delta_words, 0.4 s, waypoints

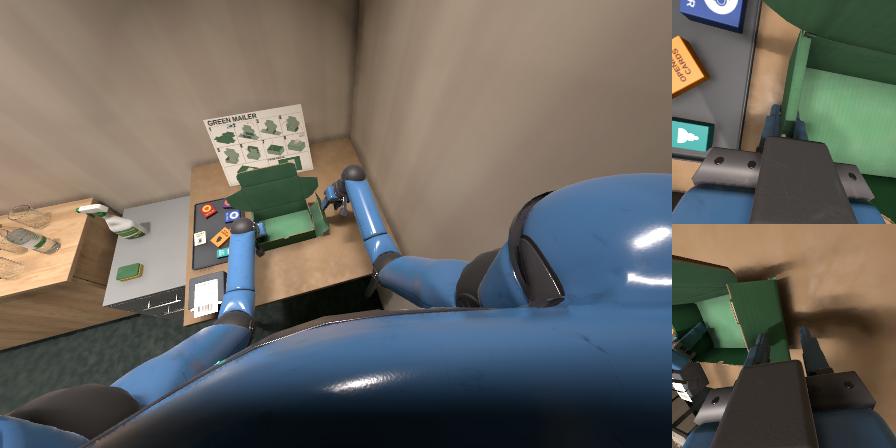R -26 758 516, -37 92 11, 90 33 28, 45. L -330 846 435, -12 91 39, 96 0 29, 13. Base. Camera 869, 0 87 50, 100 0 0

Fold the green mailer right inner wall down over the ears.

R left 38 down 23 near 11 tipnear 3 tipleft 9 open 49 L right 1 down 6 near 1 tipaway 1 close 9 B500500500
